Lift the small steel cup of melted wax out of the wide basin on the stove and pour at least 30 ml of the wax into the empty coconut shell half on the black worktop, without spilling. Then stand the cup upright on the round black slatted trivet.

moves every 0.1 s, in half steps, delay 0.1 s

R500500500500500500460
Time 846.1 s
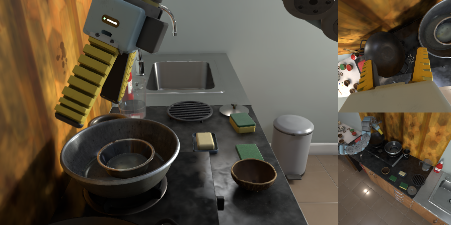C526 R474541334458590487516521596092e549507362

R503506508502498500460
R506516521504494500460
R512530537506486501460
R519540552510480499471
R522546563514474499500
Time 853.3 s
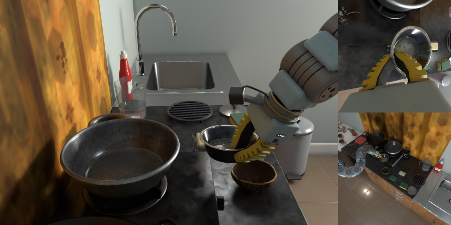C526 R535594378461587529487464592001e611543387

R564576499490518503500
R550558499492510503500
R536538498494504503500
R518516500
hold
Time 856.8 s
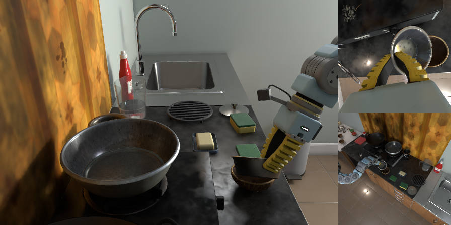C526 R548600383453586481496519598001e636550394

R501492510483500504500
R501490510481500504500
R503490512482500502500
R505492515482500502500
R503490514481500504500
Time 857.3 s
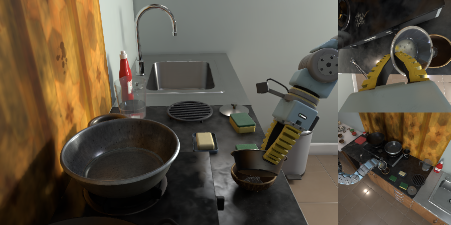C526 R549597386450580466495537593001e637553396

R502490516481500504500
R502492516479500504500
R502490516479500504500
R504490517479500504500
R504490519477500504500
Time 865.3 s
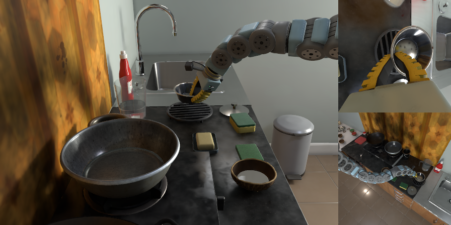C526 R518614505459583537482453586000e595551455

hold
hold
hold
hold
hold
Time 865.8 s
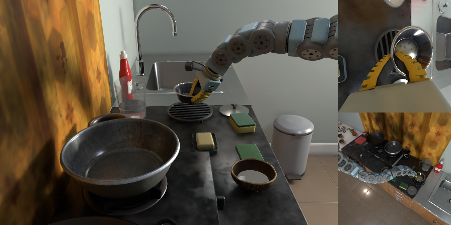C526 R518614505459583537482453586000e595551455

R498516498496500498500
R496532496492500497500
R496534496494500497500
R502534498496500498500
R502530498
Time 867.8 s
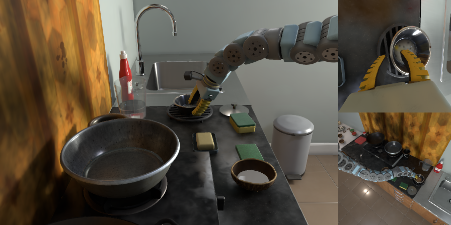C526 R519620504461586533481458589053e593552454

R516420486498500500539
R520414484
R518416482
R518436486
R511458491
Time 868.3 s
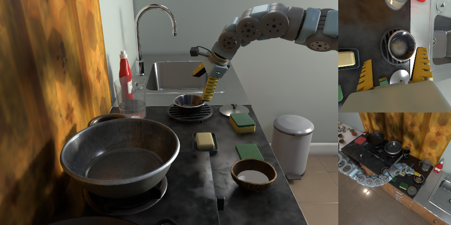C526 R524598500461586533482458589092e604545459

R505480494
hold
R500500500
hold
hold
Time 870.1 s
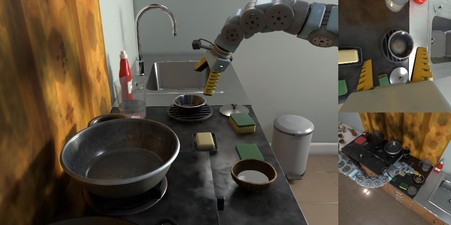C526 R525595499461586532481459589092e604543460

done
